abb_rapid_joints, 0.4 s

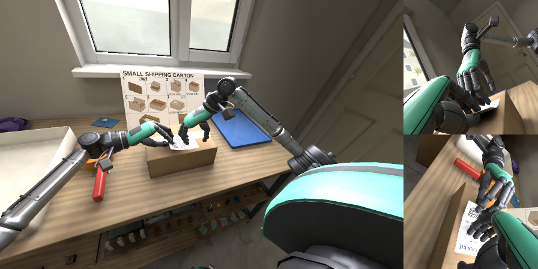R joints 36 60 -9 115 83 -91 -30, 463 -288 132, -1 -16 -99, 49 86 -15, 49, tips 14 15 124, 21 79 125, 4 79 125, -13 80 122, -28 82 109. L joints 63 7 -56 67 127 -51 -73, 504 -203 130, -17 -77 -61, -4 63 -78, 0, tips 17 -39 124, 25 -48 125, 5 -52 124, -13 -48 121, -27 -49 109. Torso joints 188. Base. Head -36 29. Camera 159 -53 465, 60 -51 -62, -57 -81 11
T_ROB_R: MoveAbsJ [36.3,60.3,-8.7,114.7,82.9,-90.9,-29.6], vmax, fine, tool0;
T_ROB_R: g_MoveTo 49.5;
T_ROB_R: Set_thumb [14.5,14.8,123.9];
T_ROB_R: Set_index [21.1,79.3,125.2];
T_ROB_R: Set_middle [4.2,79.3,125.1];
T_ROB_R: Set_ring [-12.5,80.3,121.5];
T_ROB_R: Set_little [-27.7,81.6,109.2];
T_ROB_L: MoveAbsJ [62.8,7.0,-55.9,67.5,127.3,-51.5,-72.9], vmax, fine, tool0;
T_ROB_L: g_MoveTo 0.0;
T_ROB_L: Set_thumb [16.9,-38.8,124.2];
T_ROB_L: Set_index [24.5,-48.0,124.8];
T_ROB_L: Set_middle [5.2,-51.9,124.5];
T_ROB_L: Set_ring [-12.9,-48.4,121.1];
T_ROB_L: Set_little [-27.1,-49.3,109.4];
Set_torso [188.2];
Set_base [0.0,0.0,0.0];
Set_head [-35.9,29.4];

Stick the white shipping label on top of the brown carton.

T_ROB_R: MoveAbsJ [35.4,59.4,-10.0,114.7,81.2,-89.3,-29.7], vmax, fine, tool0;
T_ROB_R: Set_thumb [14.6,14.6,123.9];
T_ROB_R: Set_index [20.6,79.7,125.2];
T_ROB_R: Set_middle [4.2,79.0,124.8];
T_ROB_R: Set_ring [-12.5,80.2,121.5];
T_ROB_L: MoveAbsJ [62.9,6.9,-55.9,67.0,127.2,-51.7,-73.2], vmax, fine, tool0;
T_ROB_L: Set_thumb [22.9,-55.9,117.2];
T_ROB_L: Set_index [19.5,-36.1,118.8];
T_ROB_L: Set_middle [5.1,-45.9,122.1];
T_ROB_L: Set_ring [-11.8,-44.5,119.7];
T_ROB_L: Set_little [-27.5,-50.1,109.4];
